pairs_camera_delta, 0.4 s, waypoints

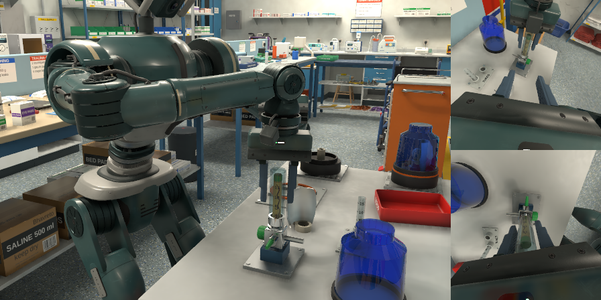R 95 83 804, -1 96 27, -99 -4 10, 37. L 119 -20 942, -15 78 -61, -98 -6 18, 45. Base. Camera 433, 0 -96 -27

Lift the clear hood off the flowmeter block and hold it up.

R: position x=+0 y=+0 z=+0 rotation rx=-0.6 ry=+54.3 rz=+15.4 | L: position x=+0 y=+0 z=+0 | base forward=+0 left=+0 turn_left=+0.0
